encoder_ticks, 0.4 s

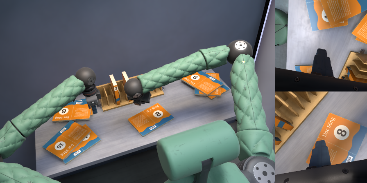R joints 113 27 -103 118 83 -96 -54, 685 -23 120, 40 -30 -87, -61 -79 -1, 0. L joints 106 54 -87 117 105 -100 -26, 655 232 180, 0 -1 -100, 100 -1 0, 0. Torso joints 453. Base. Camera -277 253 1067, 73 -19 -66, -32 -95 -8
3339,2352,875,3390,2991,961,1435,0,3251,2664,1062,3383,3248,916,1758,0,453,0,0,2048

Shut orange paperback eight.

3290,2408,931,3371,3199,993,1776,0,3249,2657,1061,3384,3240,917,1747,0,454,0,0,2048
